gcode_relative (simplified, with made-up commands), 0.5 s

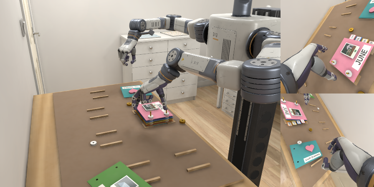R 440 -349 147, 1 0 -100, 83 56 1, 19, tips 17 23 107, 17 71 107, 6 43 74, -10 40 66, -22 39 59. L 482 56 92, 0 0 -100, -87 50 0, 96, tips 15 11 123, 23 -106 124, 6 -106 126, -10 -40 66, -21 -39 60. Base. Camera 815 876 518, -31 -87 -39, -94 34 -2

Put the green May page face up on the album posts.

T1 G91 G1 X0.0 Y0.0 Z0.0 A0.0 B0.0 C0.0 S18.9
T2 G91 G1 X30.9 Y45.4 Z0.1 A-0.3 B0.7 C7.8 S65.8
T2 M100 (thumb) 0.1 -17.6 1.9
T2 M100 (index) -0.2 22.4 1.3
T2 M100 (middle) -0.1 22.0 0.3
